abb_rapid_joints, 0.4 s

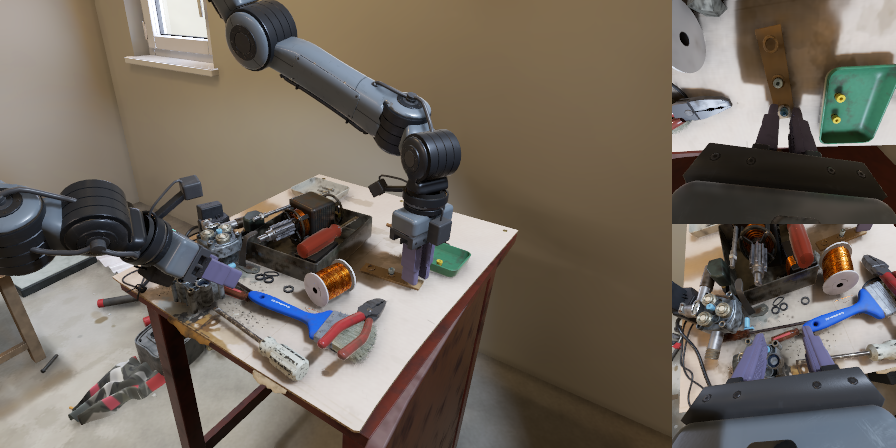R joints -12 -10 -8 81 -54 -47 147, 306 84 68, 6 71 -70, 100 -8 0, 50. L joints 24 11 -1 47 -31 -69 11, 526 316 26, 0 0 -100, 25 97 0, 18. Torso joints 628. Base. Camera 768 -255 440, -51 72 -47, 81 59 1
T_ROB_R: MoveAbsJ [-11.6,-10.2,-7.8,80.7,-53.8,-47.4,147.5], vmax, fine, tool0;
T_ROB_R: g_MoveTo 50.0;
T_ROB_L: MoveAbsJ [24.0,11.0,-1.0,47.4,-30.8,-69.1,10.7], vmax, fine, tool0;
T_ROB_L: g_MoveTo 18.4;
Set_torso [628.4];
Set_base [0.0,0.0,0.0];

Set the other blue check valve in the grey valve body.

T_ROB_R: MoveAbsJ [-11.7,-9.9,-8.0,80.2,-53.0,-47.1,146.7], vmax, fine, tool0;
T_ROB_L: MoveAbsJ [23.6,11.0,-0.8,48.0,-31.0,-69.4,10.9], vmax, fine, tool0;
T_ROB_L: g_MoveTo 0.4;
Set_base [-0.1,-0.1,0.0];
